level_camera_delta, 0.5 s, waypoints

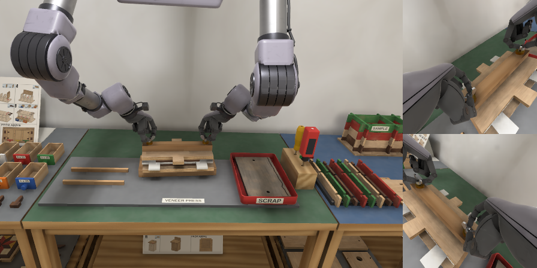R 41 487 955, -21 96 -17, -43 7 90, 3, tips 15 32 108, 22 56 109, 5 44 63, -12 43 56, -28 40 51. L -166 489 932, 25 96 -13, -21 -7 -97, 3, tips 15 -33 108, 22 -57 109, 5 -45 63, -12 -43 56, -28 -41 51. Base. Camera 1467, 2 44 90, 100 -5 0

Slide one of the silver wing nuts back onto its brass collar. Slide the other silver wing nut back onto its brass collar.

R500497503499500500497t502511496i499491495m500500500r500500500l500500500 L500502500500499500498t502489496i499510494m500500500r500501501l500500500 B500500500
